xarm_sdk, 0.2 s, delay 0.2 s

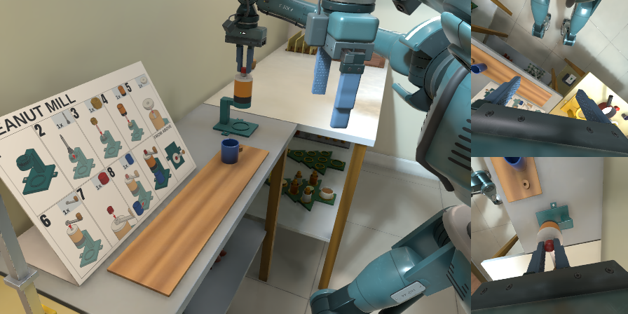R 416 -581 207, -1 -1 -100, 92 -40 -1, 18. L 318 -3 340, 0 0 -100, -1 100 0, 110. Base. Camera 460 464 523, -3 -86 -52, -100 0 5
right.set_servo_cartesian([415.6, -581.3, 206.7, -179.5, 0.8, 66.7])
right.set_gripper_position(136)
left.set_servo_cartesian([318.0, -3.0, 340.3, 180.0, 0.0, -179.5])
left.set_gripper_position(850)
base.move(0.0, 0.0, 0.0)

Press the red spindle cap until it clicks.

right.set_servo_cartesian([415.1, -582.1, 206.7, -179.5, 0.7, 66.7])
right.set_gripper_position(275)
base.move(0.1, 0.0, 0.0)
